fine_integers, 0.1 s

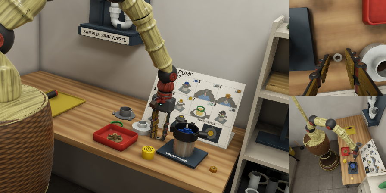R 553 -388 26, 0 1 -100, 18 98 0, 36. Base. Camera -635 -738 666, 88 32 -36, 38 -92 11
55345,-38781,2592,-2809,-31250,-79,3583,0,0,0

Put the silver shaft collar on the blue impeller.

55332,-38722,2315,-2807,-31267,-73,3584,-5,-2,0
